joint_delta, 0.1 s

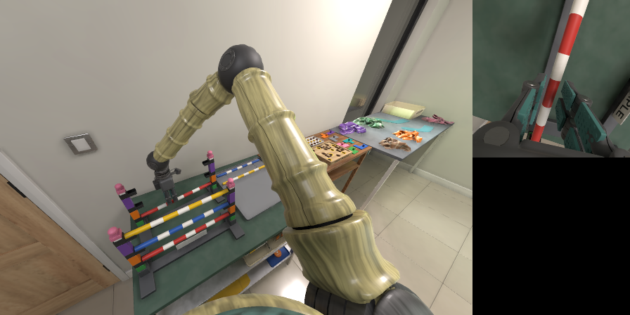R joints 124 9 31 99 -48 -42 -45, 751 -32 126, 0 1 -100, -99 -11 -1, 27. Torso joints 678. Base. Camera 127 -45 744, 71 -42 -57, -51 -86 0

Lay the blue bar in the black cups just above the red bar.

R509521502482511466472497 B500500500
